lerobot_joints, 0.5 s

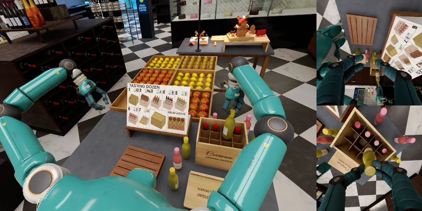R joints 104 55 -75 55 98 -104 67, 578 -304 361, -1 -5 -100, 71 -70 2, 16, tips 0 -17 145, 12 14 146, -12 18 147. L joints 114 91 -90 88 -42 89 23, 435 316 426, 1 -49 -87, 100 1 1, 26, tips 0 22 146, 12 -21 147, -12 -21 147. Torso joints 484. Base. Camera -84 -209 902, 73 31 -61, 31 -94 -11
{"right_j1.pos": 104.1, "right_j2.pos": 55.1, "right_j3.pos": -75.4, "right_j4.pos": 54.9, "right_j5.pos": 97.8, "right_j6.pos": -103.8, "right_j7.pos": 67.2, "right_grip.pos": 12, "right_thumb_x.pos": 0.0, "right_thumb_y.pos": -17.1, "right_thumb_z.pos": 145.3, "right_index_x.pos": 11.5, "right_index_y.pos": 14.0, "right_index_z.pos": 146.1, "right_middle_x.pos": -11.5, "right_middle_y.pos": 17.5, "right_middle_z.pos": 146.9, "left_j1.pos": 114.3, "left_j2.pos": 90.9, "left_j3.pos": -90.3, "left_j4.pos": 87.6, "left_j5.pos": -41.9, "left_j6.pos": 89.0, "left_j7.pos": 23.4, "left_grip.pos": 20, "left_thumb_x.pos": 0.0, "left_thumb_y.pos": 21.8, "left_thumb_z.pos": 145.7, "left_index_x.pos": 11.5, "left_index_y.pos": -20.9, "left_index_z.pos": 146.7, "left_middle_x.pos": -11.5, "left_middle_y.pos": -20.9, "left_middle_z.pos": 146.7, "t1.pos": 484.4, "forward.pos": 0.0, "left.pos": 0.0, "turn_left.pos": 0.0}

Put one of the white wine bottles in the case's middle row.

{"right_j1.pos": 92.2, "right_j2.pos": 56.0, "right_j3.pos": -77.0, "right_j4.pos": 63.7, "right_j5.pos": 95.5, "right_j6.pos": -91.3, "right_j7.pos": 71.5, "right_grip.pos": 1, "right_thumb_x.pos": 0.0, "right_thumb_y.pos": 9.5, "right_thumb_z.pos": 131.5, "right_index_x.pos": 11.5, "right_index_y.pos": -5.6, "right_index_z.pos": 136.4, "right_middle_x.pos": -11.5, "right_middle_y.pos": -7.4, "right_middle_z.pos": 134.9, "left_j1.pos": 114.1, "left_j2.pos": 90.8, "left_j3.pos": -90.5, "left_j4.pos": 87.5, "left_j5.pos": -41.9, "left_j6.pos": 88.9, "left_j7.pos": 23.2, "left_grip.pos": 21, "left_thumb_x.pos": 0.0, "left_thumb_y.pos": 21.7, "left_thumb_z.pos": 145.8, "left_index_x.pos": 11.5, "left_index_y.pos": -21.3, "left_index_z.pos": 146.9, "left_middle_x.pos": -11.5, "left_middle_y.pos": -21.3, "left_middle_z.pos": 146.8, "t1.pos": 485.2, "forward.pos": -0.1, "left.pos": -0.1, "turn_left.pos": 0.0}
